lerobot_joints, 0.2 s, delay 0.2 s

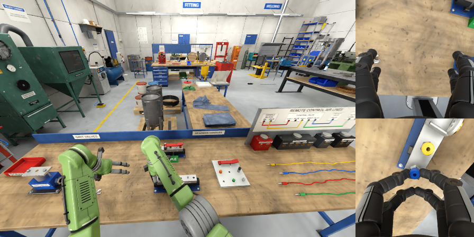R joints -34 16 57 38 58 -145 -115, 508 92 97, -1 0 -100, -89 -46 1, 12, tips 18 -14 146, 18 14 146, -18 5 143, -18 -6 143. L joints 22 -16 70 77 137 144 -154, 516 314 157, 38 -9 -92, 11 -98 15, 126, tips 18 74 147, 18 -74 147, -18 -74 147, -18 74 147. Torso joints 724. Base. Camera 123 -3 732, 84 -5 -54, -6 -100 0
{"right_j1.pos": -34.1, "right_j2.pos": 15.9, "right_j3.pos": 56.8, "right_j4.pos": 38.4, "right_j5.pos": 57.8, "right_j6.pos": -145.0, "right_j7.pos": -115.3, "right_grip.pos": 10, "right_thumb_x.pos": 18.2, "right_thumb_y.pos": -13.7, "right_thumb_z.pos": 146.2, "right_index_x.pos": 18.4, "right_index_y.pos": 14.5, "right_index_z.pos": 146.2, "right_middle_x.pos": -18.4, "right_middle_y.pos": 5.4, "right_middle_z.pos": 143.2, "right_ring_x.pos": -18.4, "right_ring_y.pos": -5.9, "right_ring_z.pos": 143.3, "left_j1.pos": 22.2, "left_j2.pos": -16.2, "left_j3.pos": 70.1, "left_j4.pos": 76.8, "left_j5.pos": 137.1, "left_j6.pos": 144.2, "left_j7.pos": -153.8, "left_grip.pos": 100, "left_thumb_x.pos": 18.4, "left_thumb_y.pos": 74.0, "left_thumb_z.pos": 146.6, "left_index_x.pos": 18.4, "left_index_y.pos": -74.1, "left_index_z.pos": 146.5, "left_middle_x.pos": -18.4, "left_middle_y.pos": -74.1, "left_middle_z.pos": 146.5, "left_ring_x.pos": -18.4, "left_ring_y.pos": 74.1, "left_ring_z.pos": 146.5, "t1.pos": 723.6, "forward.pos": 0.0, "left.pos": 0.0, "turn_left.pos": 0.0}

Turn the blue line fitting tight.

{"right_j1.pos": -33.2, "right_j2.pos": 18.0, "right_j3.pos": 62.5, "right_j4.pos": 26.1, "right_j5.pos": 50.3, "right_j6.pos": -135.2, "right_j7.pos": -68.4, "right_grip.pos": 0, "right_thumb_x.pos": 18.2, "right_thumb_y.pos": -7.1, "right_thumb_z.pos": 143.5, "right_index_x.pos": 18.4, "right_index_y.pos": 4.4, "right_index_z.pos": 142.3, "right_middle_x.pos": -18.4, "right_middle_y.pos": 3.7, "right_middle_z.pos": 142.4, "right_ring_x.pos": -18.4, "right_ring_y.pos": -4.1, "right_ring_z.pos": 142.5, "left_j1.pos": 22.2, "left_j2.pos": -16.3, "left_j3.pos": 70.2, "left_j4.pos": 76.8, "left_j5.pos": 137.1, "left_j6.pos": 144.2, "left_j7.pos": -153.9, "left_grip.pos": 100, "left_thumb_x.pos": 18.4, "left_thumb_y.pos": 74.0, "left_thumb_z.pos": 146.6, "left_index_x.pos": 18.4, "left_index_y.pos": -74.1, "left_index_z.pos": 146.5, "left_middle_x.pos": -18.4, "left_middle_y.pos": -74.1, "left_middle_z.pos": 146.5, "left_ring_x.pos": -18.4, "left_ring_y.pos": 74.1, "left_ring_z.pos": 146.5, "t1.pos": 723.6, "forward.pos": -0.1, "left.pos": -0.1, "turn_left.pos": 0.0}
